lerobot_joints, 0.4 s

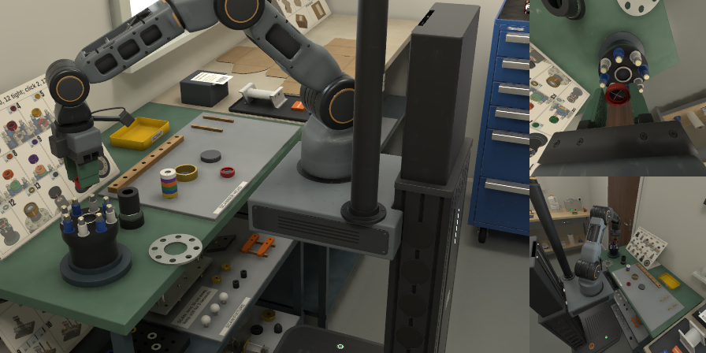R joints -45 36 79 0 65 -20, 435 381 1025, 1 0 -100, -91 41 0, 35. Torso joints 526. Base. Camera -353 1289 1626, 36 -80 -47, -92 -40 -3
{"j1.pos": -45.4, "j2.pos": 36.0, "j3.pos": 79.0, "j4.pos": -0.1, "j5.pos": 64.6, "j6.pos": -20.1, "grip.pos": 38, "t1.pos": 526.4, "forward.pos": 0.0, "left.pos": 0.0, "turn_left.pos": 0.0}

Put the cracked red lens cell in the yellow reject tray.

{"j1.pos": -36.4, "j2.pos": 29.4, "j3.pos": 83.8, "j4.pos": 0.2, "j5.pos": 66.7, "j6.pos": -20.8, "grip.pos": 23, "t1.pos": 526.4, "forward.pos": 0.0, "left.pos": 0.0, "turn_left.pos": 0.0}
